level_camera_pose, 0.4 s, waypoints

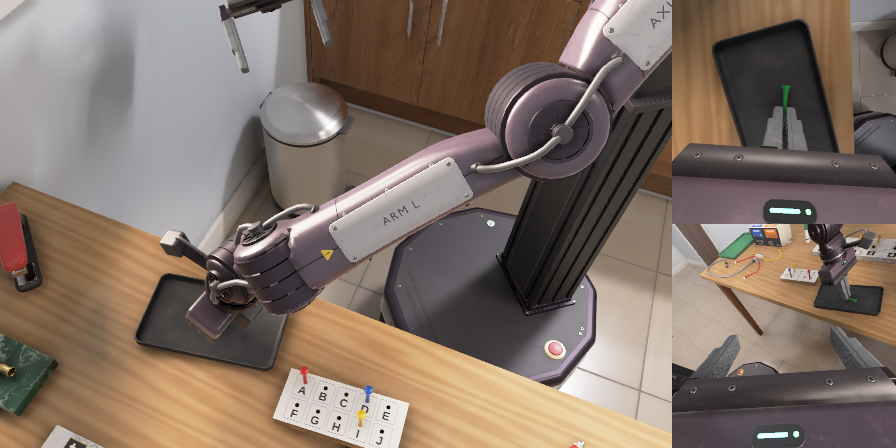R -73 539 696, 30 51 -81, -95 19 -24, 110. L -167 760 400, -32 93 19, 54 1 84, 3. Camera 782, 0 81 59, 100 0 0
R482635424530551419405519476110 L458690350468593519554501584003

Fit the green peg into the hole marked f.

R481631417533547419406515470070 L460676349468593520555501584000
